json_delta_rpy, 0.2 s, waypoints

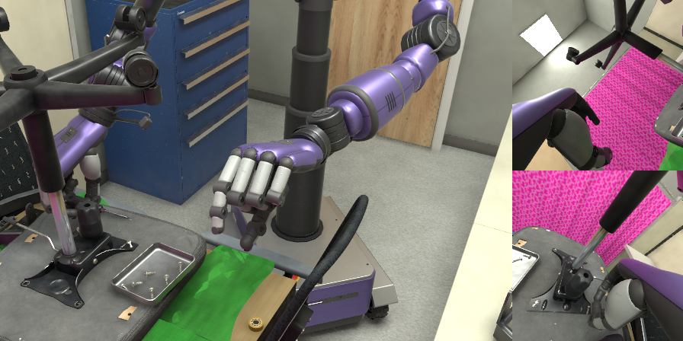R 444 -777 787, 0 0 -100, 41 -91 0, 0, tips 30 72 196, 32 95 199, 11 76 130, -17 70 116, -37 68 104. L 812 -475 946, 55 -51 -66, -26 64 -72, 45, tips 27 -33 218, 27 -131 220, 11 -76 130, -17 -70 116, -37 -68 104. Camera 1647 -705 1605, -81 26 -52, 29 96 2

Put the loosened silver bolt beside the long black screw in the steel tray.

{"right": {"position": {"x": -0.1, "y": 0.3, "z": 0.4}, "rotation": {"roll": -0.2, "pitch": -0.5, "yaw": -3.1}, "thumb": {"thumb_x": 0.0, "thumb_y": -6.5, "thumb_z": 0.0}, "index": {"index_x": -1.0, "index_y": 6.2, "index_z": -1.1}, "middle": {"middle_x": -0.4, "middle_y": 0.0, "middle_z": 0.2}, "ring": {"ring_x": -0.3, "ring_y": -0.4, "ring_z": -0.3}, "little": {"little_x": 0.0, "little_y": 0.2, "little_z": -0.6}}, "left": {"position": {"x": -0.1, "y": 0.1, "z": -0.4}, "thumb": {"thumb_x": 0.0, "thumb_y": 0.1, "thumb_z": 0.0}, "index": {"index_x": -0.2, "index_y": 0.4, "index_z": 0.0}, "middle": {"middle_x": 0.0, "middle_y": -0.1, "middle_z": -0.4}, "ring": {"ring_x": -0.2, "ring_y": -0.8, "ring_z": -0.4}, "little": {"little_x": 0.3, "little_y": -0.5, "little_z": -0.4}}}
